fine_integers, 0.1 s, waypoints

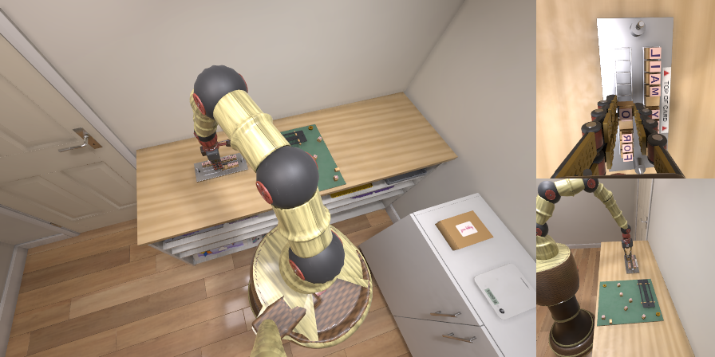R 654 -24 74, 8 -3 -100, 93 -36 9, 21. Base. Camera 32 151 1015, 38 -30 -88, -62 -79 0
65414,-2384,7417,25301,17307,792,2128,0,0,0

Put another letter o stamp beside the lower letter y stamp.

65385,-2413,6702,25298,17307,789,1744,4,-3,0
